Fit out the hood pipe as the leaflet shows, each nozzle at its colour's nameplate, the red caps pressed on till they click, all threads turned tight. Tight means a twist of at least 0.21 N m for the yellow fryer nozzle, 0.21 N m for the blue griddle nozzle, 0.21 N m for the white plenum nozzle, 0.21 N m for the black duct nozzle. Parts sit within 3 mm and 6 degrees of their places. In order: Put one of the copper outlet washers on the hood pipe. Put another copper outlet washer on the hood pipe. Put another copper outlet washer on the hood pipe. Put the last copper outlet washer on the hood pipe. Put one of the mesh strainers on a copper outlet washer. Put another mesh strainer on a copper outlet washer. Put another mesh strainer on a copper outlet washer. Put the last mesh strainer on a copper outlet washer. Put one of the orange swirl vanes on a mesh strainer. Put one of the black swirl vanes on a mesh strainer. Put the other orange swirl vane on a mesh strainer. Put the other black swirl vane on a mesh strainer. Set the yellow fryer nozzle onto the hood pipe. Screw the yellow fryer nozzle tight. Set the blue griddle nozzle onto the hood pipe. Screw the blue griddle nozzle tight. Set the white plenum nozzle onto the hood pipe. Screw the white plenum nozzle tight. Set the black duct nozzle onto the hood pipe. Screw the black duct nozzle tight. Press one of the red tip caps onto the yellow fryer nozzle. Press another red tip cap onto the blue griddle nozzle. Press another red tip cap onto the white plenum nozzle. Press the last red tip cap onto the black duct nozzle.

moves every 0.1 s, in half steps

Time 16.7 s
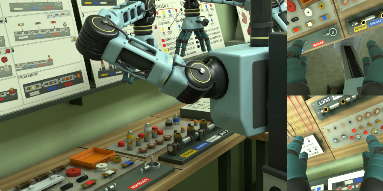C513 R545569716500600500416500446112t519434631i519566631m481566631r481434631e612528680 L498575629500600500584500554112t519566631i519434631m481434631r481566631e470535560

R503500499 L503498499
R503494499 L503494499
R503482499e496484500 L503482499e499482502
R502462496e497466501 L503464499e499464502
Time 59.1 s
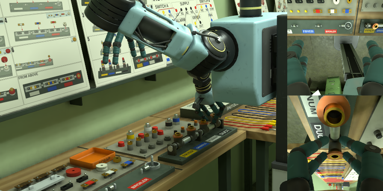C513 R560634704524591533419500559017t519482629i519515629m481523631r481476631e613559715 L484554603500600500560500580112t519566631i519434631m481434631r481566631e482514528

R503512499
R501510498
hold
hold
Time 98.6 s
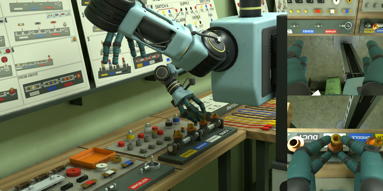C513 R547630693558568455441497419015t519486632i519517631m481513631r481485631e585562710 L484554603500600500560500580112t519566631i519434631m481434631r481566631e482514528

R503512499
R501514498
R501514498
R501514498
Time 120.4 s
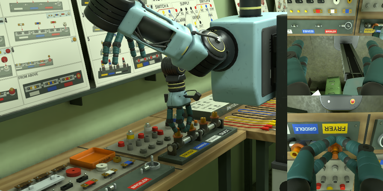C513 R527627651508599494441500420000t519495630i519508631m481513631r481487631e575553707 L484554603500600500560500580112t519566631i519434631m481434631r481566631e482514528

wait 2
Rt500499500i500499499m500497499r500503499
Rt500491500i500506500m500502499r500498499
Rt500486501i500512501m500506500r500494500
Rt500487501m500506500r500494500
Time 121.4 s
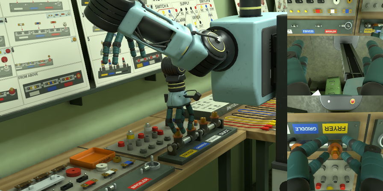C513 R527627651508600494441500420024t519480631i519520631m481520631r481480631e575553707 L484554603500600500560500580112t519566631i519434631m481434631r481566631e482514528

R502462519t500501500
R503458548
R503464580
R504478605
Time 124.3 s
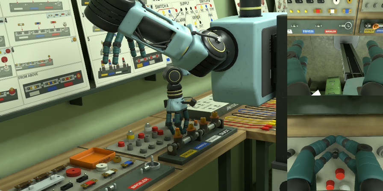C513 R528645702508599494441500420000t519494632i519508632m481514631r481486632e593559713 L484554603500600500560500580112t519566631i519434631m481434631r481566631e482514528

Rt500502497i500496497m500493498r500508497
Rt500503498i500496497
Rt500503499r500507498
hold
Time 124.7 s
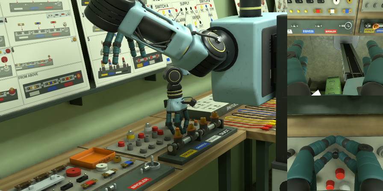C513 R528645702508599494441500420000t519494631i519507631m481514631r481488631e593559713 L484554603500600500560500580112t519566631i519434631m481434631r481566631e482514528

hold
hold
R503492499
R503482499e499486502
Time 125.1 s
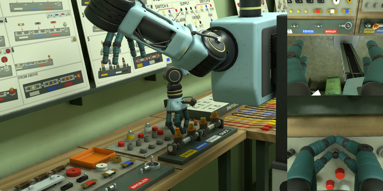C513 R528644702508599494441500420000t519495631i519507631m481514631r481488631e593559713 L484554603500600500560500580112t519566631i519434631m481434631r481566631e482514528

R501462498
R501440498
R502414496
R505396489
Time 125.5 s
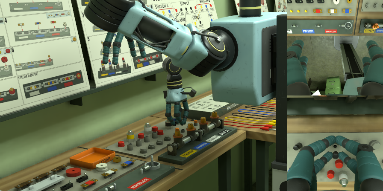C513 R528633702508600494441500420000t519495631i519507631m481514631r481488631e595554714 L484554603500600500560500580112t519566631i519434631m481434631r481566631e482514528

R518398464
R528414434
R539442406e516476503
R546468389e504484502
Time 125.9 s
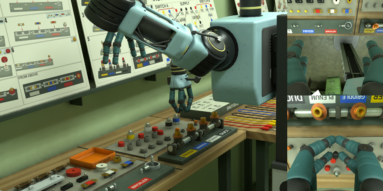C513 R533620690507600495441500420000t519495631i519507631m481514631r481488631e600548715 L484554603500600500560500580112t519566631i519434631m481434631r481566631e482514528

R548492383
R546506389t500502499i500497499
R538520409
R528528434
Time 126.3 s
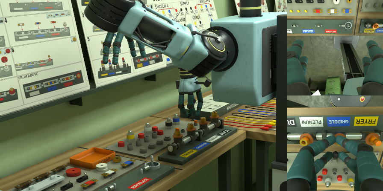C513 R540621673508600495441501420000t519495631i519508631m481514631r481488631e599548715 L484554603500600500560500580112t519566631i519434631m481434631r481566631e482514528

R517522461i500497498
hold
hold
hold
hold
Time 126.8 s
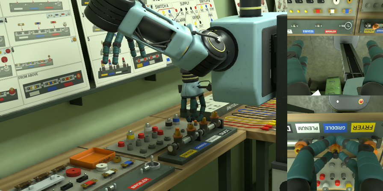C513 R541623669508600494441500420000t519495630i519508630m481514631r481488631e597550715 L484554603500600500560500580112t519566631i519434631m481434631r481566631e482514528

hold
R500500500
R499502502
R499504502
R500506500
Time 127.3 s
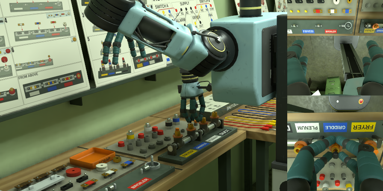C513 R540624670508599494441500420000t519495630i519508630m481514631r481488631e597550715 L484554603500600500560500580112t519566631i519434631m481434631r481566631e482514528

R502508501
R503510499
R503512499
R503514499
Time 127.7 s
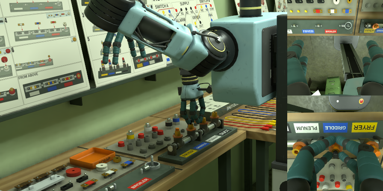C513 R541625670508599494441500420000t519495630i519508630m481514631r481488631e597551715 L484554603500600500560500580112t519566631i519434631m481434631r481566631e482514528

R503512499
hold
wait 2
Rt500501499i500497499r500505498
Rt500495500i500502500m500498499r500501499
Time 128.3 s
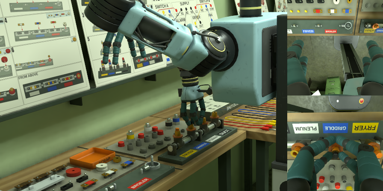C513 R541627670508600494441500420000t519495630i519508630m481514631r481488631e597552715 L484554603500600500560500580112t519566631i519434631m481434631r481566631e482514528

Rt500489501i500509501m500503500r500495500
Rt500487501i500512501m500506500r500493500
Rm500506500r500493499
Rr500496500
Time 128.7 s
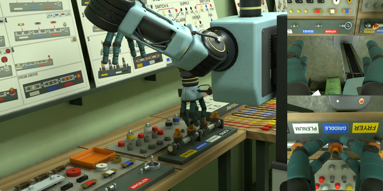C513 R541627670508600494441500420017t519483631i519516631m481517631r481483631e597552715 L484554603500600500560500580112t519566631i519434631m481434631r481566631e482514528

Ri500502500
R500496500
R501478507
R504460520
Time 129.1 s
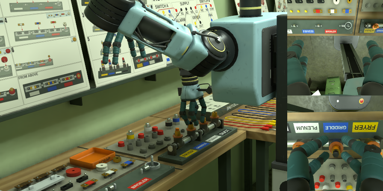C513 R541625671508600494441500420023t519480631i519520631m481520631r481480631e597551715 L484554603500600500560500580112t519566631i519434631m481434631r481566631e482514528

R511458550
R516466581e561480508
R519480607e567486504
R522490620e566492501
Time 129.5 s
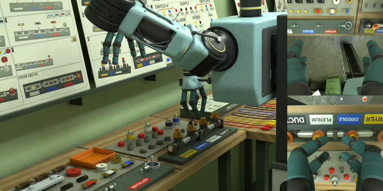C513 R543620685508600494441500420023t519480631i519520631m481520631r481480631e607548716 L484554603500600500560500580112t519566631i519434631m481434631r481566631e482514528

R522496622e558496500
R522498622e548496497
R522498622
R522500622
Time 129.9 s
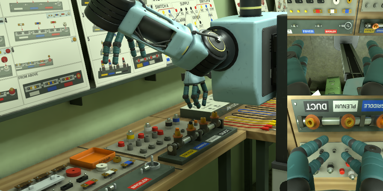C513 R547619706508599493441499420023t519480631i519520631m481520631r481480631e616547715 L484554603500600500560500580112t519566631i519434631m481434631r481566631e482514528

R521510621
R520524619
R519548607
R516572590
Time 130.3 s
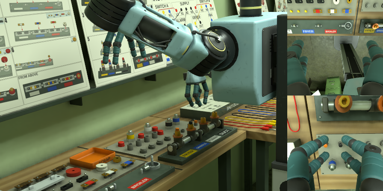C513 R550625726508599493441499420023t519480631i519520631m481520631r481480631e618549715 L484554603500600500560500580112t519566631i519434631m481434631r481566631e482514528

R511592563
R506600538e470526501
R503592517e466524501
R502574505
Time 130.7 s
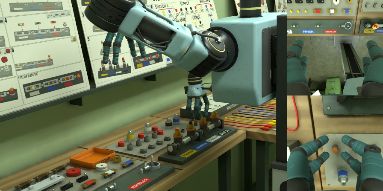C513 R551639733509599493441500420023t519480631i519520631m481520631r481480631e613553715 L484554603500600500560500580112t519566631i519434631m481434631r481566631e482514528

R501546498
hold
hold
hold
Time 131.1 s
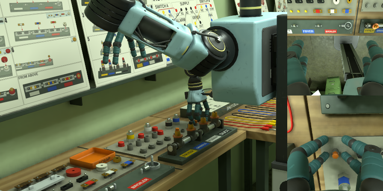C513 R551645734508599494441500420023t519480631i519520631m481520631r481480631e611555715 L484554603500600500560500580112t519566631i519434631m481434631r481566631e482514528

hold
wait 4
R500498496
hold
R501498498
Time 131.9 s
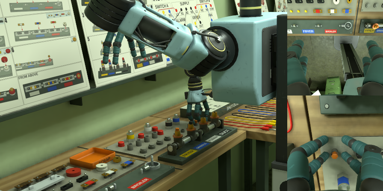C513 R551645733508599494441500420023t519480631i519520631m481520631r481480631e611555715 L484554603500600500560500580112t519566631i519434631m481434631r481566631e482514528

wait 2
R501498498t500506500i500495500m500495500r500506500
hold
Rt500506500i500495500m500495500r500506500
Rt500506500i500495500m500495500r500506500
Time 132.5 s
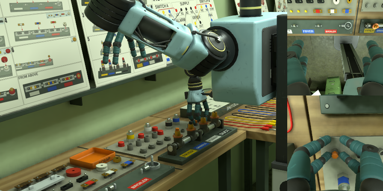C513 R551645733508599494441500420013t519486631i519515631m481516631r481485631e611555715 L484554603500600500560500580112t519566631i519434631m481434631r481566631e482514528

Rt500506500i500495500m500495500r500506500
Rt500506500i500495500m500495500r500501500
Rt500506500i500495500m500501500
Ri500495500
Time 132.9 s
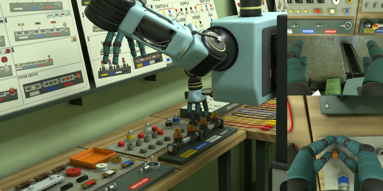C513 R551645733508599494441500420000t519493631i519510631m481514632r481486632e611555715 L484554603500600500560500580112t519566631i519434631m481434631r481566631e482514528

Ri500495500r500501499
Rt500503498i500496498m500494498r500507497
Rt500504498i500495497m500492498r500508497
hold
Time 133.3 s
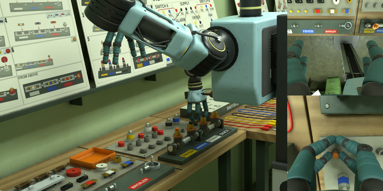C513 R551645733508599494441500420000t519495631i519508631m481514631r481487631e611555715 L484554603500600500560500580112t519566631i519434631m481434631r481566631e482514528

Ri500496498
hold
hold
R501492498
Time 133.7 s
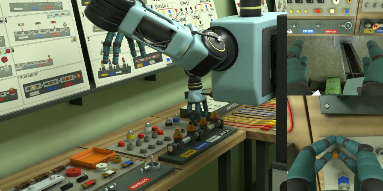C513 R551645733508599494441500420000t519495631i519508631m481513631r481487631e611555715 L484554603500600500560500580112t519566631i519434631m481434631r481566631e482514528

R501482498
R501462498
R501440498
R502414496t500502499
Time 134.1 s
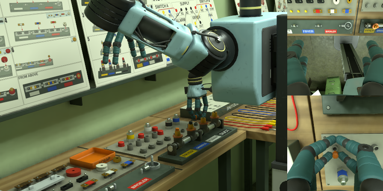C513 R551638733508600494441500420000t519495631i519508631m481513631r481488631e613553715 L484554603500600500560500580112t519566631i519434631m481434631r481566631e482514528

R503396488i500496498
R506398461
R507412430
R509440400
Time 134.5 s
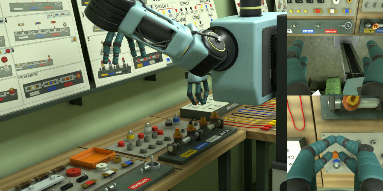C513 R551621726507600495441500420000t519495631i519508631m481513631r481488631e620549715 L484554603500600500560500580112t519566631i519434631m481434631r481566631e482514528

R509468382498498499500
R510486371e512494499
R511496369e502496501
R511502372e495498502
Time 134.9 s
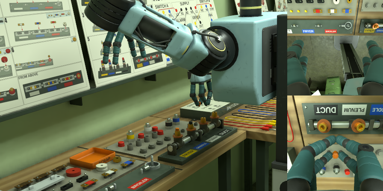C513 R553619707507600495441501419000t519495631i519508631m481513631r481488631e623548714 L484554603500600500560500580112t519566631i519434631m481434631r481566631e482514528

R512510379i500497498e485502504
R510520402
R508528428t500502499
R504522460
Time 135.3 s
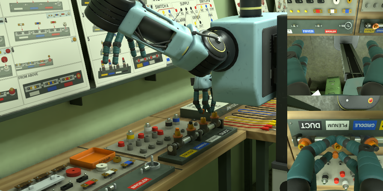C513 R554622689508600495441501419000t519496631i519509630m481513631r481488631e621548715 L484554603500600500560500580112t519566631i519434631m481434631r481566631e482514528

R503512481
hold
hold
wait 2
R501502498
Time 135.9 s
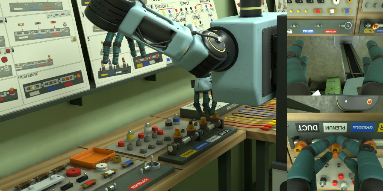C513 R554623688508600494441500419000t519496631i519509630m481513631r481488631e620549715 L484554603500600500560500580112t519566631i519434631m481434631r481566631e482514528

R500506500
R500510500
R502512501
R503512499
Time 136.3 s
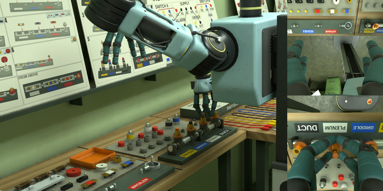C513 R554625688508600494441500419000t519496631i519509630m481513631r481488631e619549715 L484554603500600500560500580112t519566631i519434631m481434631r481566631e482514528

R501512498
R501512498
hold
hold
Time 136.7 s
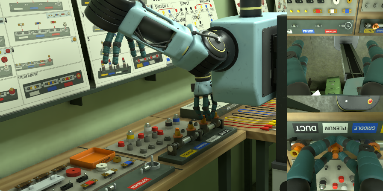C513 R554627688508600494441500419000t519496631i519509630m481513631r481488631e619550715 L484554603500600500560500580112t519566631i519434631m481434631r481566631e482514528

hold
Rt500501499i500497499r500506498
R501500498500502500500t500496500i500501500m500498499r500502499
Rt500488501i500508501m500503500r500496500
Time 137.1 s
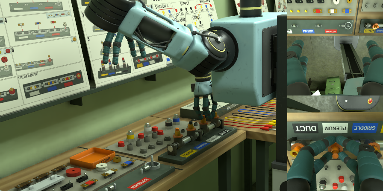C513 R554627688508600494441500419000t519493631i519509630m481514631r481487631e619550715 L484554603500600500560500580112t519566631i519434631m481434631r481566631e482514528

Rt500485501i500512501m500506500r500493500
Rt500489500m500506500r500493500
Ri500506500
Ri500502500r500498500
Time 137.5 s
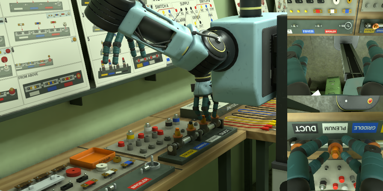C513 R554627688508600494441500420023t519480631i519520631m481520631r481480631e619550715 L484554603500600500560500580112t519566631i519434631m481434631r481566631e482514528

R502494501
R498476508
R495458524
R483456556
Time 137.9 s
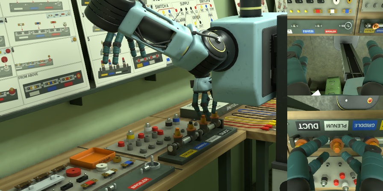C513 R553623690508600494441500420024t519480631i519520631m481520631r481480631e620549715 L484554603500600500560500580112t519566631i519434631m481434631r481566631e482514528

R474466590
R466484615
R463504625
R465534617e457504506
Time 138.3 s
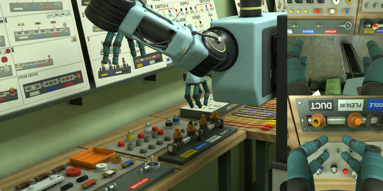C513 R547621710508599493441499420024t519480631i519520631m481520631r481480631e618548715 L484554603500600500560500580112t519566631i519434631m481434631r481566631e482514528

R470564601
R480592573
R489608546
R496602522
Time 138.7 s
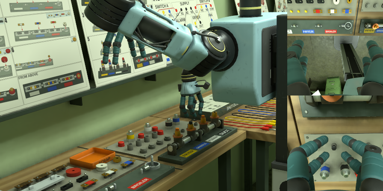C513 R544636722509599493441499420024t519480631i519520631m481520631r481480631e610552716 L484554603500600500560500580112t519566631i519434631m481434631r481566631e482514528

R498582508
R500552500
hold
hold
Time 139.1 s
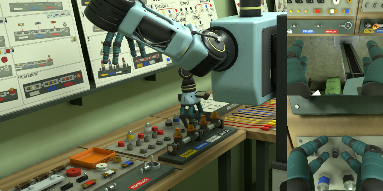C513 R543645723508599494441500420024t519480631i519520631m481520631r481480631e607556715 L484554603500600500560500580112t519566631i519434631m481434631r481566631e482514528

hold
hold
Rt500505500i500495500m500494500r500505500
hold
Rt500505500i500495500m500494500r500505500
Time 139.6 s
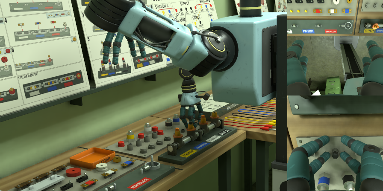C513 R543645723508600494441500420017t519483631i519517631m481516632r481483631e607556715 L484554603500600500560500580112t519566631i519434631m481434631r481566631e482514528

Rt500505500i500495500m500494500r500505500
Rt500505500i500495500m500494500r500505500
Rt500505500i500495500m500496500r500503500
Rt500505500i500495500m500499499r500500499
